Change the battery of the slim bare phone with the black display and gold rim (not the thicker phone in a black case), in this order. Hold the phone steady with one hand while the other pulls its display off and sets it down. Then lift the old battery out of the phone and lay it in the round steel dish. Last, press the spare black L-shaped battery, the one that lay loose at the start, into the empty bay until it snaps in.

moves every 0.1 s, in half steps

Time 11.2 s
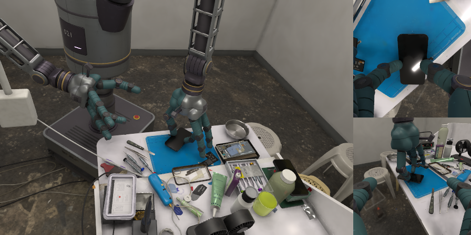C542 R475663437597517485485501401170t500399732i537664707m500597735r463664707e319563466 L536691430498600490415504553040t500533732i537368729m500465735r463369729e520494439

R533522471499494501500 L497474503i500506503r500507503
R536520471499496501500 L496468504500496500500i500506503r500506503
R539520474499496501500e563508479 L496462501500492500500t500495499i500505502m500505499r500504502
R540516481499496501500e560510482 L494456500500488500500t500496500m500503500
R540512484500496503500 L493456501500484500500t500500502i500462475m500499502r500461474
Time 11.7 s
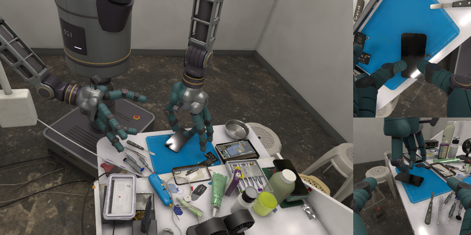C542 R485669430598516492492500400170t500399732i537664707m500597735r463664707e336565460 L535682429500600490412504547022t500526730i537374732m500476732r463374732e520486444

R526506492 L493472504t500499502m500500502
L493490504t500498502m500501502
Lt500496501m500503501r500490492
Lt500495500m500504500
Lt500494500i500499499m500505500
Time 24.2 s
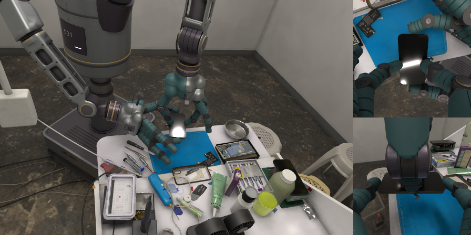C542 R525676428598517503503500400144t500410732i537664706m500583734r463664706e375575458 L529667427504600496400504497041t500534732i537376732m500465734r463376732e520471456

Rt500504500m500499500
Rt500504500
Rt500501501m500496501
Rt500503501i500495504m500491501r500495504
Rt500504501i500490508m500488501r500490508
Ri500490508r500490508
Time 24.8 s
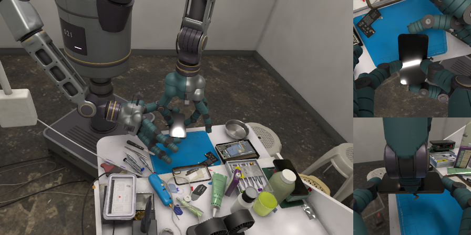C542 R525676428598517503503500400140t500413732i537658712m500581735r463658712e375575458 L529667427504600496400504497041t500534732i537376732m500465734r463376732e520471456

Rt500506500i500490508r500490508
Ri500490507r500490507
Rt500508500i500490507m500486500r500489507
Rt500517501i500489507m500472499r500489507
Rt500527500i500489507m500457496r500489507
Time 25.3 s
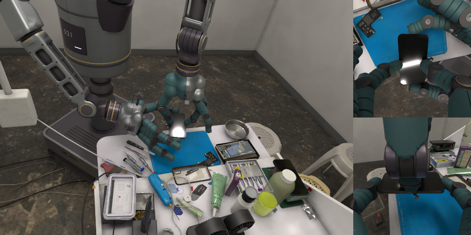C542 R525676428598517503503500400138t500414732i537642723m500580735r463642723e375575458 L529667427504600496400504497041t500534732i537376732m500465734r463376732e520471456

Rt500529500i500489506m500454495r500489506
Rt500530499i500489506m500453494r500489506
Ri500490505r500489505
Ri500491504m500453495r500492504
Lt500491497m500513496
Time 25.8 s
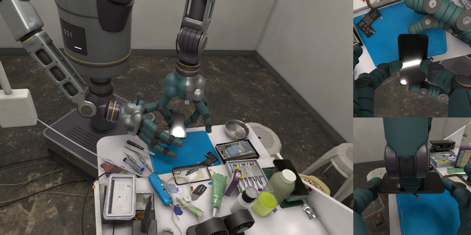C542 R525676428598517503503500400137t500415732i537627731m500580734r463626731e375575458 L529667427504600496400504497041t500534732i537376732m500465734r463376732e520471456

L500494503m500514496
L500492503
L500490503t500490497
L498490504
L498488504
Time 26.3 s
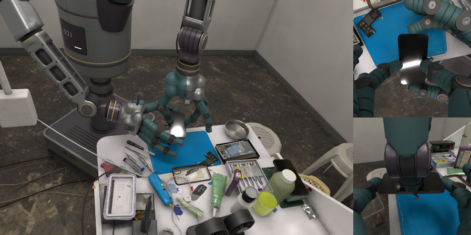C542 R525675428598517502502500400137t500414732i537625731m500579734r463625732e375575458 L529666427504600496400504497041t500534732i537376732m500465735r463376732e520471457

L498488504
L500488503
Ri500499501r500499501
Lt500494499m500504500
Lt500504503i500460474m500494504r500460474
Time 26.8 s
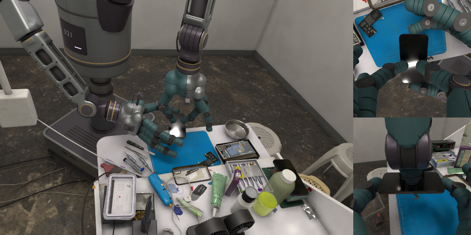C542 R525676428598518503503500400137t500414732i537625732m500579734r463625732e375575458 L530665427504600496400504497017t500524729i537376732m500479731r463376732e520470458

L498496504t500501503m500497504
Lt500500502i500468478m500499503
Lt500496501m500503501
Lt500495500m500505500
Lt500495500m500505500
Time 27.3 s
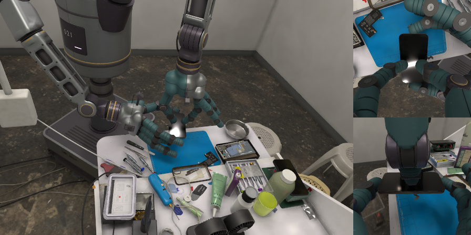C542 R525676428598518503503500400137t500414732i537624732m500579734r463625732e375575458 L529665427504600496400504497015t500522732i537336706m500479735r463336707e520470459

L499498501t500495500m500505500
Lt500495500m500505500
Lt500495500m500505500
Lt500495500m500505500
Lt500499500m500501500
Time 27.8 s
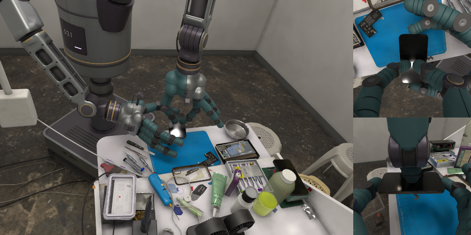C542 R525676428598517503503500400137t500414732i537624732m500579734r463625732e375575458 L530665427504600496400504497001t500515732i537336706m500486735r463336707e521470459

L498496504497500500500t500508500m500493500
L500496506494500500500t500514500m500487500
L500496506492500500500t500518500m500483500
L500496506492500500500t500519500m500482500
L497496506492500500500t500516500m500485500
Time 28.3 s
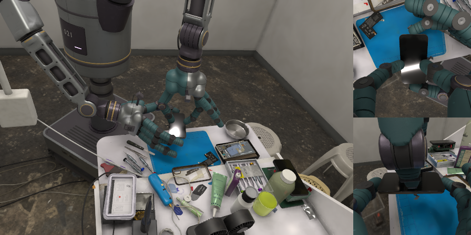C542 R525676428598517503503500400137t500414732i537624732m500579734r463625732e375575458 L530665428503599491400503497040t500535732i537336706m500466735r463336707e516469456

L498496504492498500500m500491500
L498496504492498500500
L500496506493500498500
L500496506493500498500
L498496504492500500500
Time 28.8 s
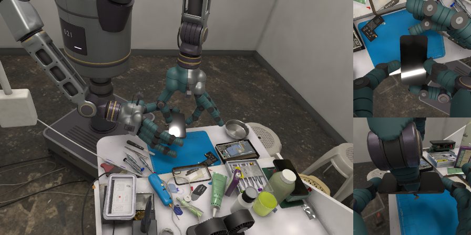C542 R525676428598517503503500400137t500414732i537624732m500579734r463625732e375575458 L530664428503599483400502496054t500542732i537336706m500460735r463336707e507469449

L500498506493500498500
L501502504
L500506503
L499506501
L499504501
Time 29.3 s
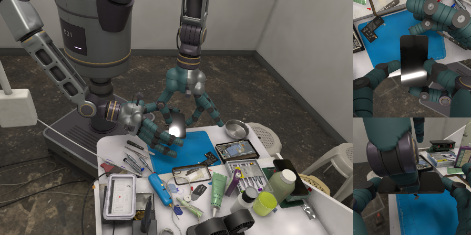C542 R525676428598518503503500400137t500414732i537624732m500579734r463625732e375575458 L530666428503598481400503496054t500542732i537336706m500460735r463336707e505471445

L499504501
L498502504
L498500504
L498498504
hold
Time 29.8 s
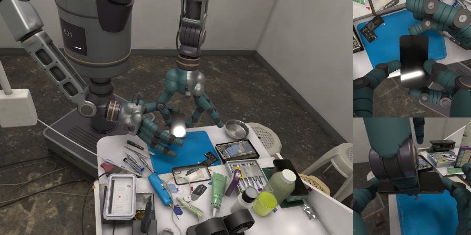C542 R525676428598517503503500400137t500414732i537624732m500579734r463625732e375575458 L530667428504598481400503496054t500542732i537336706m500460735r463336707e504472444

hold
Lt500499500m500501500
Lt500495500m500505500
hold
Lt500495500m500505500
Lt500495500m500505500
Lt500495500m500505500
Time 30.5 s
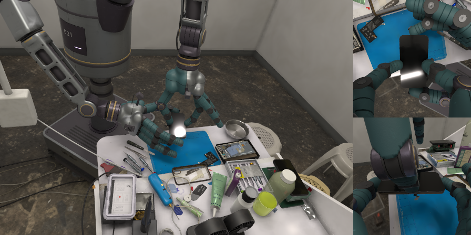C542 R525676428598517503503500400137t500414732i537624732m500579734r463625732e375575458 L530667428504598481400503496043t500537732i537336706m500466735r463336707e504472444

Lt500495500m500505500
Lt500499499m500502499
Lt500496499i500504503m500506498r500503503
Lt500494498i500510508m500511497r500510508
Lt500492498i500510508m500512496r500510508
Li500510508r500510508
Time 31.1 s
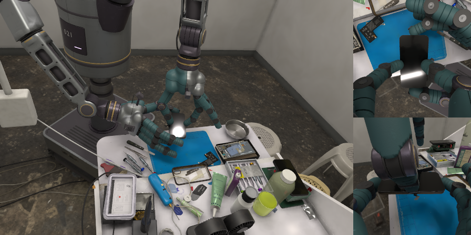C542 R525676428598518503503500400137t500414732i537624732m500579734r463625732e375575458 L530667428504598481400503496041t500536732i537344713m500467735r463344713e504472444

Li500510507r500510507
Li500511507r500510507
Li500511507r500511507
Li500511507r500511507
Lt500488496i500510506m500518494r500511506
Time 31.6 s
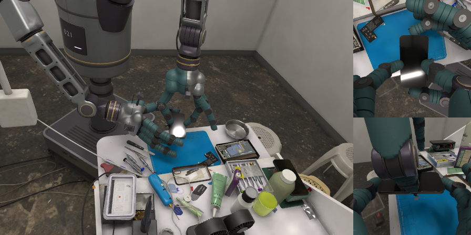C542 R525676428598517503503500400137t500414732i537624732m500579734r463625732e375575458 L530667428504598481400503496041t500536732i537359724m500467735r463359724e504472444

Lt500486495i500511506m500522492r500511506
Lt500485495i500511506m500523492r500510505
Li500509505r500509504
Li500506503
hold
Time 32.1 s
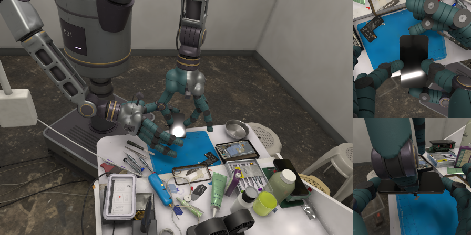C542 R525676428598517503503500400137t500414732i537624732m500579734r463625732e375575458 L530667428504598481400503496041t500536732i537374732m500467735r463374731e504472444

L499496501
L499494501
hold
L500492503
L500490503
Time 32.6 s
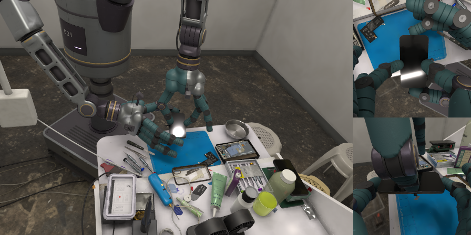C542 R525675428598517503503500400137t500414732i537624732m500579734r463625732e375575458 L530667428504598481400503496041t500536732i537375732m500467735r463375731e504472444

R498498504
L497490503
L497488503
hold
L500488503
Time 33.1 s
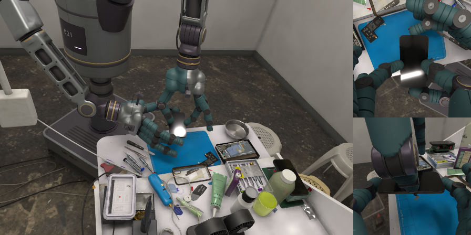C542 R525675428599517503503500400137t500414732i537624732m500579734r463625732e375575458 L530666428504598481400503496040t500536732i537375732m500467735r463375731e504471445

L500488503
hold
hold
hold
hold
L498494504t500488496i500501500m500519493r500501501
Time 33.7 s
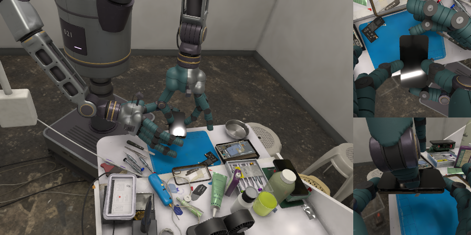C542 R525676428598517503503500400137t500414732i537624732m500579734r463625732e375575458 L530665428504598481400503496040t500536732i537375732m500467735r463375731e505470446

L498492504t500489497m500517495
Lt500490497m500515495
Lt500491497m500514495
Lt500492498m500513496
Lm500512496
L500494503t500493498
L504488504500496500500
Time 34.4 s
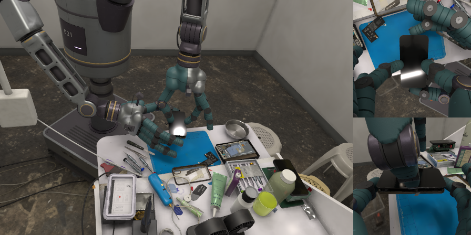C542 R525676428598517503503500400137t500414732i537624732m500579734r463625732e375575458 L530664428504598481400503496041t500536732i537376732m500467735r463376732e505469447

L508484506500492500500m500511497
L518484510500482500500
L528490515500474500500
L539494518499468501500
L545498521500464500500
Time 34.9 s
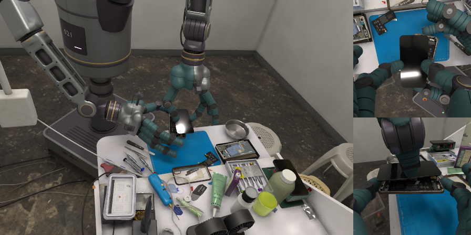C542 R525676428598517503503500400137t500414732i537624732m500579734r463625732e375575458 L536662430507598482402503478041t500536732i537376732m500467735r463376732e508467451

L548498521500462500500
L546498520499462499500
L548496521499462499500
L546496520499462499500
L548496518499462499500
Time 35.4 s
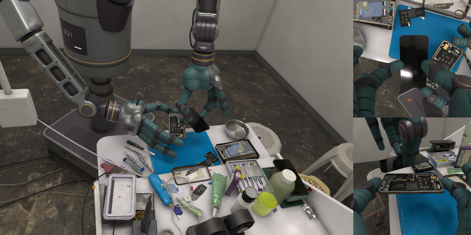C542 R525676428598518503503500400137t500414732i537624732m500579734r463625732e375575458 L549663435512598485416502446041t500536732i537376732m500467735r463376732e513468454

L546500520500462497500
L543504519500462497500
L538508516500462500500
L532516514500462500500
L525526509499462499500
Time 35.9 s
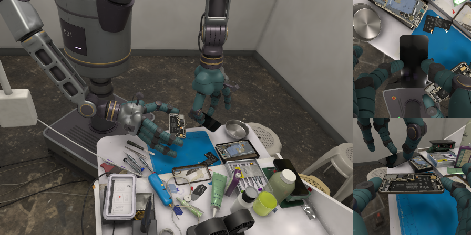C542 R525676428598518503503500400137t500414732i537624732m500579734r463625732e375575458 L560665439516598491440503420041t500536732i537376732m500467735r463376732e519471455

L513536505499464499500
R499496501 L510540504500464497500
L508540506500462497500
L511540506500462497500
L511540506500462497500
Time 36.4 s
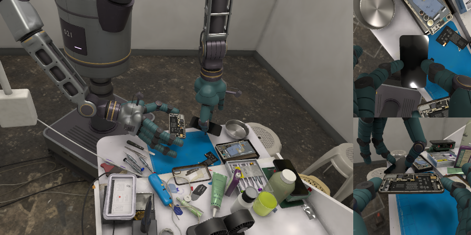C542 R525676428598518503503500400137t500414732i537624732m500579734r463625732e375575458 L564676440519598497471503404041t500536732i537376732m500467735r463376732e520483446

L510542504500466497500e498554460
R500496503 L506540506499470499500e499554465
L504538504499476499500
L503534503499484499500
L501532501500490497500
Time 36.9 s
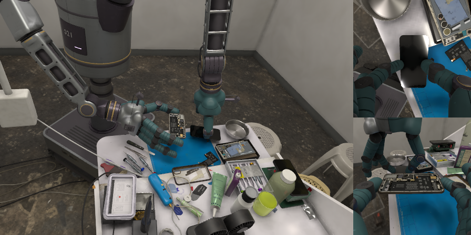C542 R525676428598518503503500400137t500414732i537624732m500579734r463625732e375575458 L566688440519598502497503400041t500536732i537376732m500467735r463376732e521494439

L500524503
L499518501499498499500
L500512503
L498508504
hold
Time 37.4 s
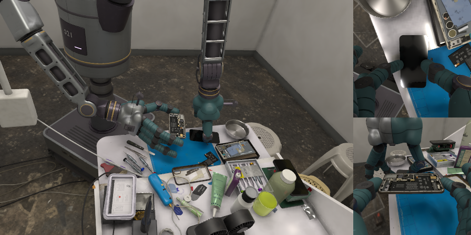C542 R525676428598518503503500400137t500414732i537624732m500579734r463625732e375575458 L566693440519598502500502400041t500536732i537376732m500467735r463376732e520500436

hold
Lt500494498i500499500m500511496
Lt500497499i500489495m500507497r500490495
Lt500503500i500473485m500499499r500478488
Lt500506500i500471482m500494499r500464477
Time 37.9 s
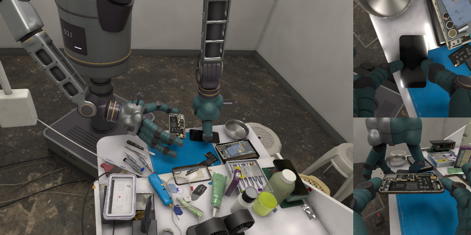C542 R525676428598517503503500400137t500414732i537624732m500579734r463625732e375575458 L566693441520598502500502400041t500536731i537358723m500466734r463360725e520500435

Lt500507500i500475483m500493500r500471480
Lt500508501i500483487r500482486
Lt500508501
Lt500507501
Lt500507501
Li500499499
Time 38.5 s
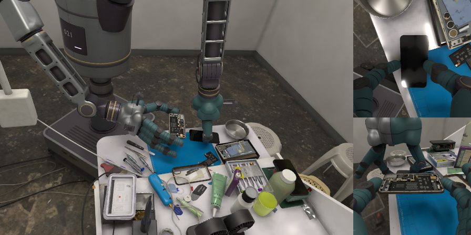C542 R525676428598517503503500400137t500414732i537624732m500579734r463625732e375575458 L566693441520598502500502400054t500543731i537336707m500460734r463336707e520500435

hold
L500498500t500505502
L500496500
L499484501
L496470501501504501500t500503501
L496458501501510501500t500498500
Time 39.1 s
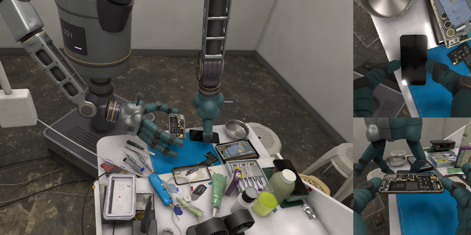C542 R525676428598517503503500400137t500414732i537624732m500579734r463625732e375575458 L565691441519598502499503400058t500547733i537336707m500460734r463336707e520497437

L496450501501518501500t500496499
L491448503501526501500
L490444501501534501500
L489442500501538501500
L489442500501538501500
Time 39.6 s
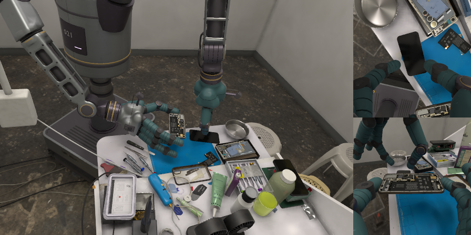C542 R525676428598517503503500400137t500414732i537624732m500579734r463625732e375575458 L564678440519598498473504404055t500543732i537336707m500460734r463336707e517484443

L489444500503538503500
L487446498501540504500
L479454498501540504500
L470464495500538503500
L458476490501538504500
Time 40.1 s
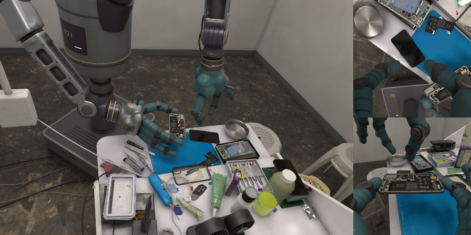C542 R525676428598517503503500400137t500414732i537624732m500579734r463625732e375575458 L559665438516598493438504422055t500543732i537336706m500460734r463336707e517472453

L452486488503540503500
L454490489501540501500
L447494487500538503500e486498491
L449492487501538501500e494496500
L451492489503538503500e496496501
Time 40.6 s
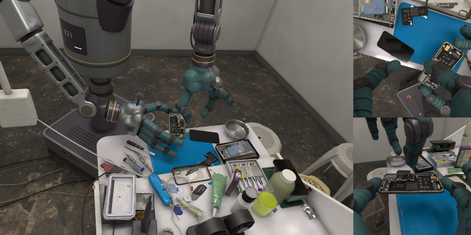C542 R525676428598517503503500400137t500414732i537624732m500579734r463625732e375575458 L547662433511599489414504449055t500543732i537336706m500460734r463336707e512468453

L449492487503540503500e494496500
L451492489503540503500
L451496489501538501500
L452500490500536503500
L452508490501538504500
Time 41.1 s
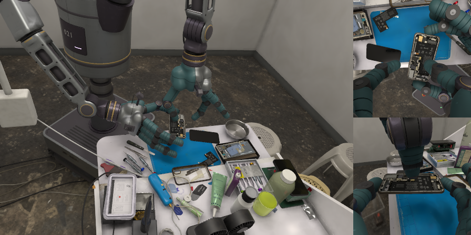C542 R525676428598517503503500400137t500414732i537624732m500579734r463625732e375575458 L534661429506599488402504482055t500543732i537336706m500460734r463336707e507466451

L462508492501534501500
L476506498501522501500
L486502502
hold
hold
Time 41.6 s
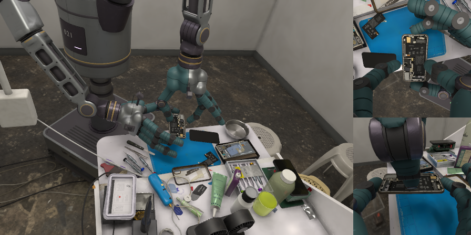C542 R525676428598518503503500400137t500414732i537624732m500579734r463625732e375575458 L530663428503599488400503496055t500543732i537336706m500460734r463336707e506467450

hold
hold
L497508503
L497516503
L497520503
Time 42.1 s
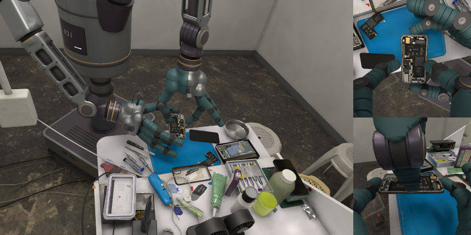C542 R525676428598518503503500400137t500414732i537624732m500579734r463625732e375575458 L530665428503599488400503496055t500543732i537336706m500460734r463336707e506469448

L498514504
L498508504
L498506504
hold
hold
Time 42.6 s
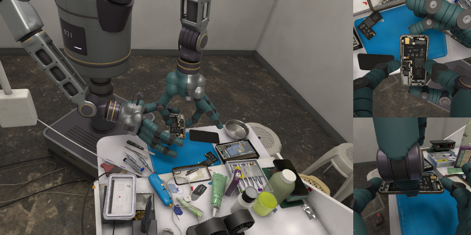C542 R525676428598518503503500400137t500414732i537624732m500579734r463625732e375575458 L530668428503599488400503496055t500543732i537336706m500460734r463336707e504473443

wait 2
Lt500497500m500503500
Lt500495500m500505500
Lt500495500
Lt500495500m500505500
Lt500495500m500505500
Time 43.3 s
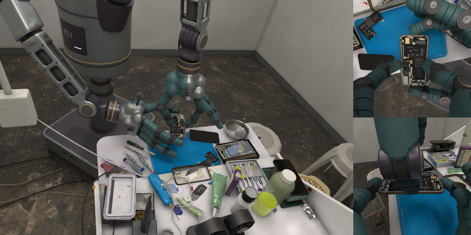C542 R525676428598517503503500400137t500414732i537624732m500579734r463625732e375575458 L530668428503599488400503496045t500538732i537336706m500465734r463336707e503473443

Lt500495500m500505500
Lt500499500m500505500
Lt500498499m500502499
Lt500496499i500504504m500506498r500504503
Lt500493498i500510508m500510497r500510508
Lt500492498i500510508m500511497r500510508
